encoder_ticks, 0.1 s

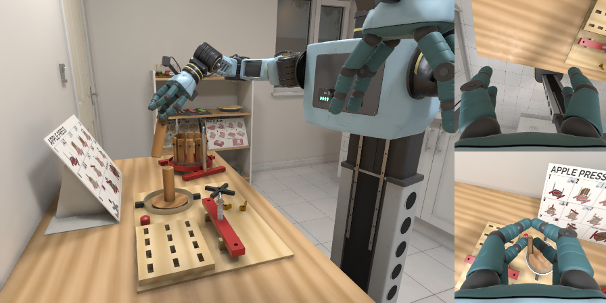R joints 76 87 -68 133 -120 60 -40, 510 -294 1100, 75 7 -65, 7 -100 -2, 0, tips 19 -5 130, 19 8 130, -19 11 131, -19 -11 131. L joints 126 66 -99 108 -68 108 -45, 409 291 1167, 0 0 -100, 0 -100 0, 112, tips 19 66 131, 19 -66 131, -19 -66 131, -19 66 131. Torso joints 721. Base. Camera 744 470 1212, -49 -82 -28, -86 51 0
2909,3036,1277,3563,681,2732,1598,0,19,-5,130,19,8,130,-19,11,131,-19,-11,131,3477,2796,922,3280,1270,3272,1533,112,19,66,131,19,-66,131,-19,-66,131,-19,66,131,721,0,0,2048

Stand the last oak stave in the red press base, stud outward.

2937,3140,1324,3594,703,2857,1807,1,19,-3,130,19,5,129,-19,5,129,-19,-5,129,3477,2796,922,3280,1270,3272,1533,112,19,66,131,19,-66,131,-19,-66,131,-19,66,131,721,0,0,2048
